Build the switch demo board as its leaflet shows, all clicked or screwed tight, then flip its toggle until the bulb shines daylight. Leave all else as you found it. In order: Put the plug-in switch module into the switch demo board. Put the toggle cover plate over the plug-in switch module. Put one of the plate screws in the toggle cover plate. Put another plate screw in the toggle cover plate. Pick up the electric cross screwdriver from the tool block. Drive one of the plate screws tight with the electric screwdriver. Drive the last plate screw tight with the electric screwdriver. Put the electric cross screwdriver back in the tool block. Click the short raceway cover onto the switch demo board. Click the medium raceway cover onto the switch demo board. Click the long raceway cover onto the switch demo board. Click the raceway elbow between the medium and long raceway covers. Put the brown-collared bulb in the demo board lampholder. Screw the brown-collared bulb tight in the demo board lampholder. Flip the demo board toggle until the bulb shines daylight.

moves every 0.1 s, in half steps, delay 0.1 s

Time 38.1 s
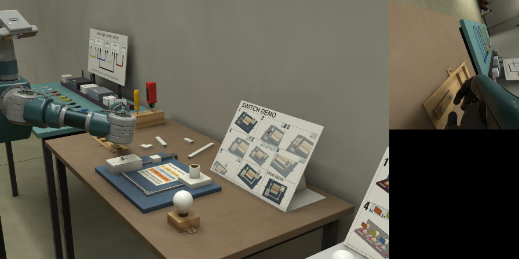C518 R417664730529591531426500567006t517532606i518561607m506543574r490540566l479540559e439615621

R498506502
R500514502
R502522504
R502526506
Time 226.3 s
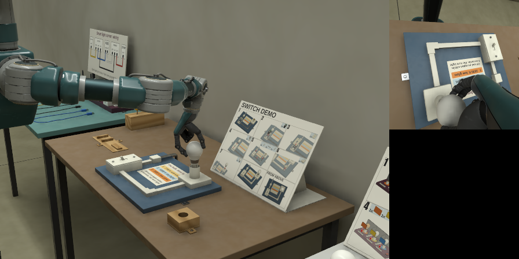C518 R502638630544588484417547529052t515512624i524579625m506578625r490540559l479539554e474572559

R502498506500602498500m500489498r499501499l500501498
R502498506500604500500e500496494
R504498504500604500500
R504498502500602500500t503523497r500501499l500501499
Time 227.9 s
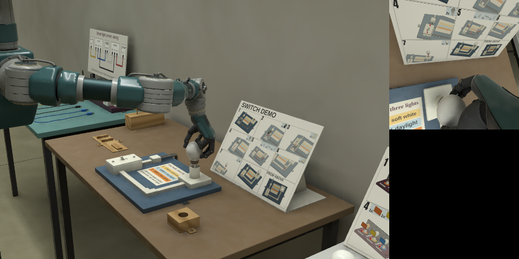C518 R503639630457588518582547466052t515512624i524579625m506578625r490542556l478542551e475570551

R490498495498602500500t504522496i498490499r500501500e499504510
R492498498498588500500t502511499i499495500m500495499e499506512
R492498500500566500500t499500500i501500500m500500501r500499500e500506508
R494500500500540500500t499499500i501500500m500501500r500499500
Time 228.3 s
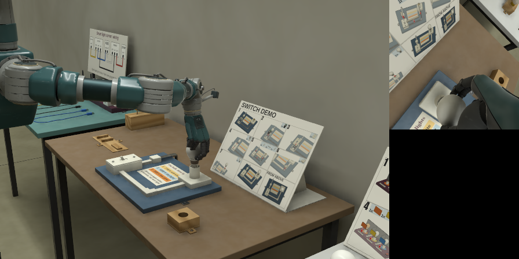C518 R502639630476588540545547424052t515512624i524580625m506579625r490543556l478542551e475570552

R496500500500516500500t500498500i500501500m500501500
Rt501498500i499502500m500502499
Rt501497500i499503500m500503500
R496498502498500500500t501493500i500508500m500509500r500499504l500500503
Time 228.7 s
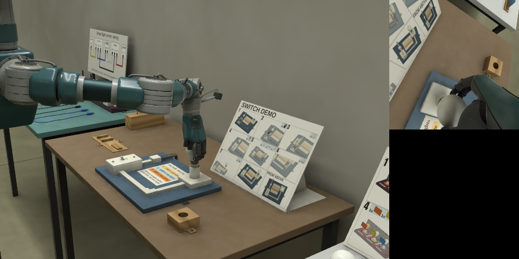C518 R502639630484588544531547417057t515510624i524582625m506581625r490542556l478542551e475571552

Rt500495500m500507500l500499503
R496498500500500500500i500505500r500499507l501498506
Rm501501500l501499503
Rr500500504
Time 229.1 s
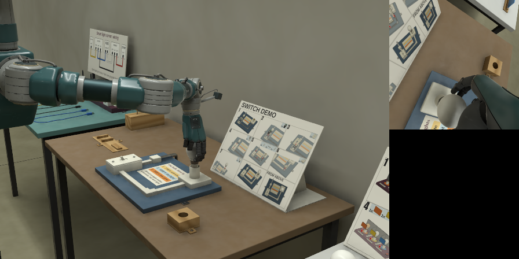C518 R502639630484588544531547417070t515504624i524589625m506589625r490540562l478540555e475571553

Rr500500502l500500502
R498500502500496500500t500501500r500500502
R500498502500478500500r500500502
R502498502500454500500l500500502
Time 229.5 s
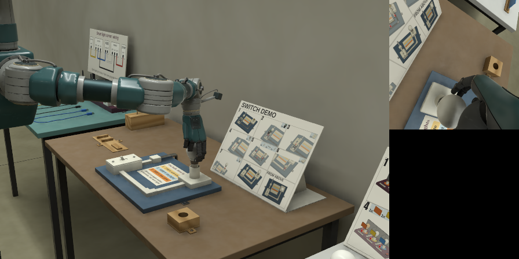C518 R502639630482588544533547418070t515504624i524589625m507589625r490540565l478540557e475571552

R504498502500428500500
R502500504500408500500e500494496
R502498506500400500500l501499501
R502498508502398500500
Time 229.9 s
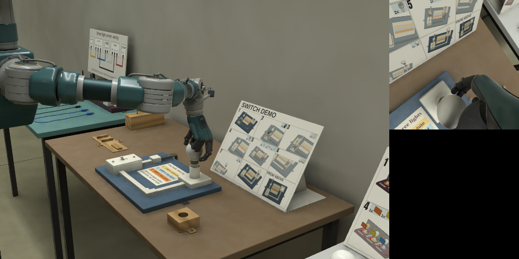C518 R503639630461588526572547450069t515505624i524589625m507589625r490540566l478540559e475570552

R500498508502396500500e500498500
R498500508500396500500e500494506
R496498508500396498500
R494498508502398500500
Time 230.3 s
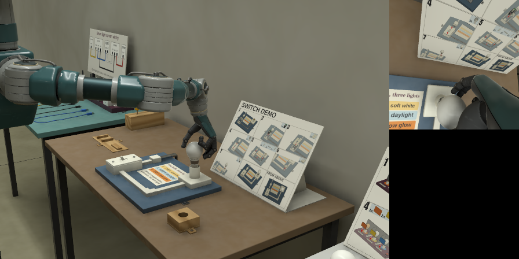C518 R503639630455588487585547524069t515505624i524589625m507589625r490540566l479539560e475569553

R492498508502398500500
R492498508500398500500
R490500505500396500500e497504514
R490500503502396500500e499502516
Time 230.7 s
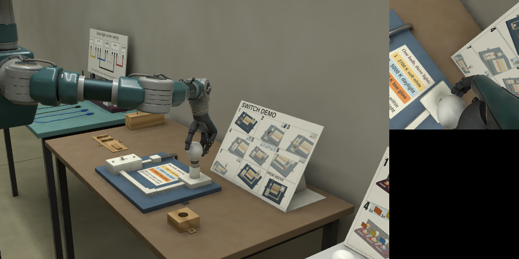C518 R503639631472588462552547571069t515505624i524589625m507589625r490540566l479539560e474571554

R490498501502396500500e497504512
R488498499500398500500e497506514
R488498499500398500500e497508516
R490498499500396500500e497506516
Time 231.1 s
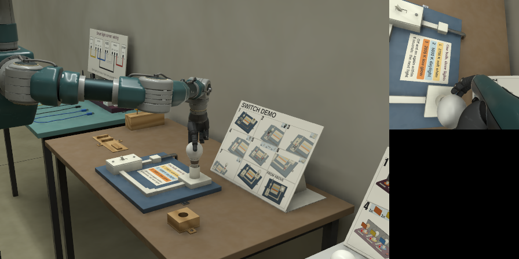C518 R502639630512588454478547586069t515505624i524589625m507589625r490540566l479539560e474572558

R490500495500396500500e497504510
R490498493500398500500e499504510
R492498494500398502500e498504508
R492498494500398502500e500500508
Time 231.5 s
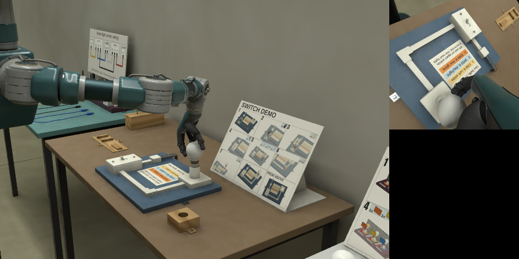C518 R502639630538588472429547553069t515505624i524589625m507589625r490540566l479539560e474572559

R494500494500398500500e500502504
R496500492500396500500
R498498492500396500500e500494494
R500498492500398500500e502490496
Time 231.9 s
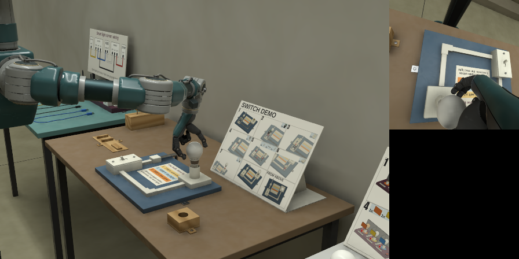C518 R502639630547588507413547488069t515505624i524589625m507589625r490540566l479539560e474572559

R502498494500398502500e500494494
R502500494500404502500t500503500i500497500m500497500
R500500496500422500500t500505500i500495500m500495500
R500500498500446500500
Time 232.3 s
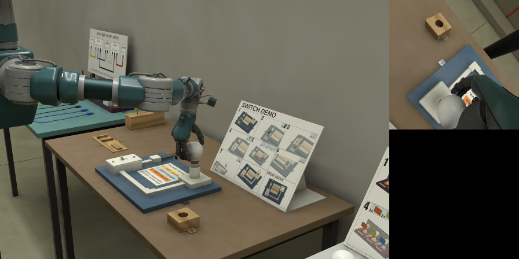C518 R502639629530588536443547433067t515506624i524588625m507588625r490540566l479539560e474570556

R498498500500472500500t500505500i500495500m500495500
Rt500504500i500495500m500495500
Rt500499500i500495500m500495500
Rt500499500i500495500m500495500
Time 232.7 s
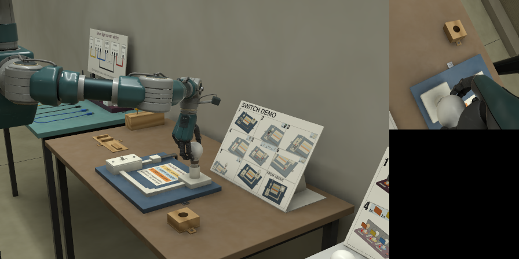C518 R502639630523588541456547423056t515510624i524581625m507581625r490540566l479539560e474570555

Ri500495500m500499500
Rt500501500i500499500m500499500
Rt500510500i499496500m500496499r500500499l500500499
Rt501519498i499493499m499491498r500500497l500500497
R498498502500506500500t501523497i499489498m499489497
R496500502500524500500r500500497l501500497
R494500504500548500500t501522497i499487498m500487497r500500497l501501497e499500510
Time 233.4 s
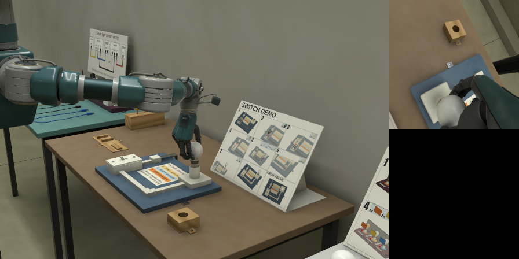C518 R502639630524588541455547424052t515512624i524579625m506579625r490540564l479539557e474570556

R492500506498578500500r500500497
R492500508498598500500r500500497l500500498
R494500508500606498500r500500497l500500498e497510510
R495500510500608498500e498502508
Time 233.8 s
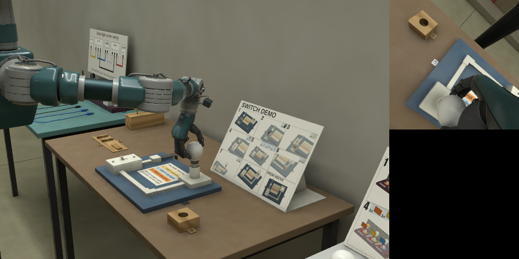C518 R502639630541588522422547458052t515512625i524578625m506578625r490540560l479540554e474571558

R497500510500608500500
R500498508500608500500r499501498l500501498
R502498508500608500500
R504500508500608500500e500500502
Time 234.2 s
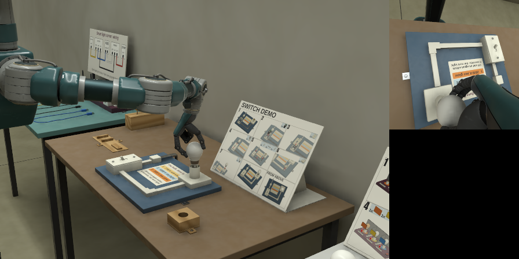C518 R502639630545588485416547527052t515512625i524578625m506578625r490540558l479540553e474572559

R504500506500606498500e500498496
R504500504500606498500t501523496r500502499l500501499
R506500502500608500500e502498494
R506500500500608500500
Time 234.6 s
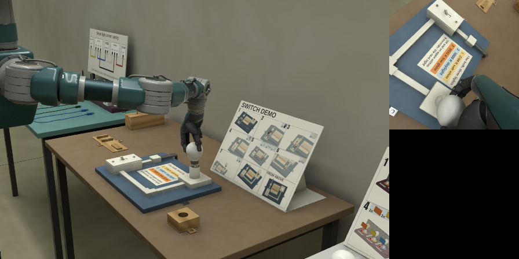C518 R502639631521588458462547580052t515511625i524578625m506578625r490541557l478541551e474573558

R506500498498608498500
R504500496498608498500e503492488
R504498496500608498500
R504498494500608500500
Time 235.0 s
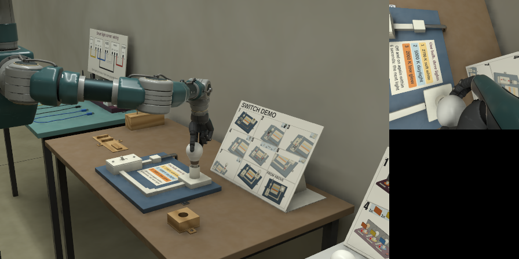C518 R503639631483588456532547582052t515512624i524578625m506578625r490543556l478542550e474571556

R502500492498608500500
R500500492498608500500e500492492
R498500492498608500500e500492494
R496498492498608500500e500498498
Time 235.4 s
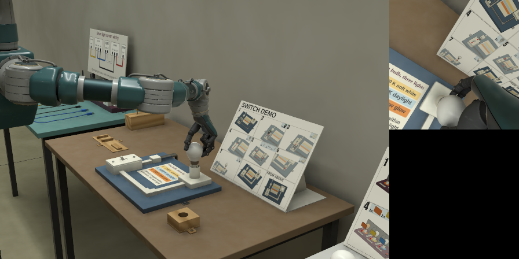C518 R503639630457588482582547534052t515512624i524578625m506578625r490543556l478542550e475570552

R494498492498608500500e500502500
R494500492500608500500e500506502
R492498494500608500500e500508506
R490498493498602500500t500516498i499492499m500492498e499506510
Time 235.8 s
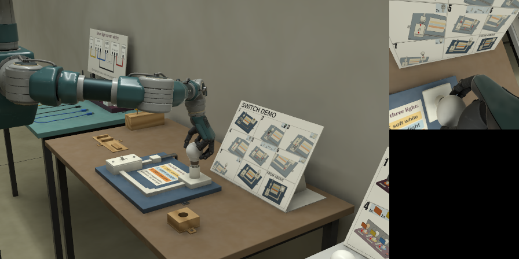C518 R503639630457588519581547464052t515511624i524578625m506578625r490543556l478542550e475570551

R492498496498582500500t500505500i500498500m500498500e499504510
R492498498500558500500t500499500i500501500m500501500
R494498500500530500500t500499500i500502500m500502500
R496500502500510500500t500498500i500502500m500502500
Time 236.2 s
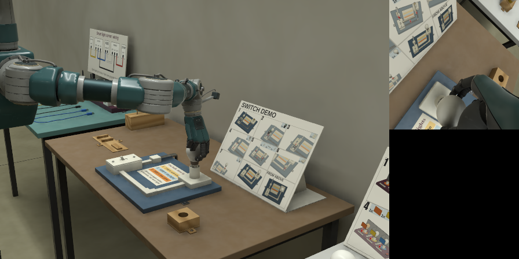C518 R503639629478588541542547423055t515510624i525579625m507580626r490543556l478542550e475571552

Rt500498500i500502500m500502500
Rt500495500i500507500m500506500r500499502l500499501
R498498500t500495500i499508500m500508500r500499504l500499503
Rt500497500l501498506
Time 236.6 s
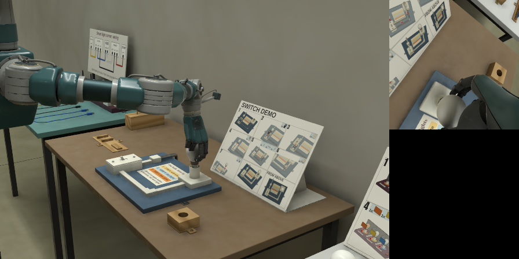C518 R503640630478588542541547422060t515507624i525582626m507582625r490542556l478542551e475571552

Rr500499506l500500504
Rl500500502
R498498502500494500500r500499505l500500502
R498498502500476500500r500500502
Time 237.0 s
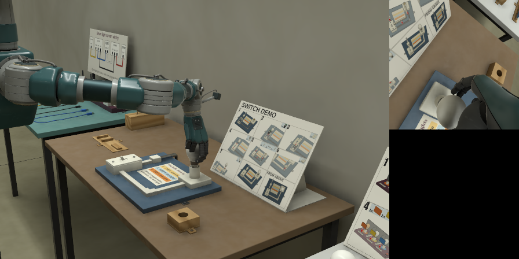C518 R503639629478588542541547422069t515504624i524588625m507589625r490541563l478540556e475571552

R500498504500454500500r500500502
R502500504500426500500l500500502
R502500506500406500500e500494498
R502498508500396500500
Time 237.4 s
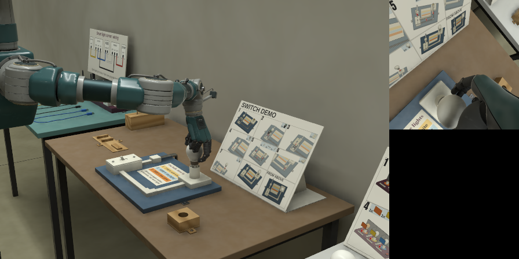C518 R503639630465588532565547440069t515504624i524588625m507589625r490540565l478540558e475571552

R500498508500394500500
R498500508502394500500l501499501e500496502
R495498510502396500500
R495496510500396500500
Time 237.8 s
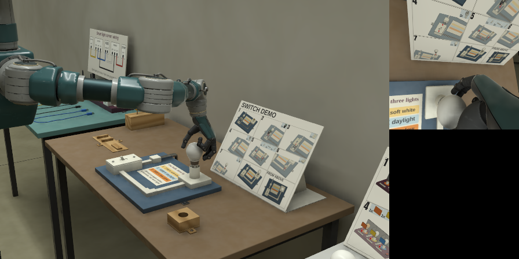C518 R503640630453588498588547504069t515504624i524588625m507589625r490540566l478540559e475570552

R492498508500394500500
R492500506502394500500
R490500503502394500500e499502514
R490498503500394500500
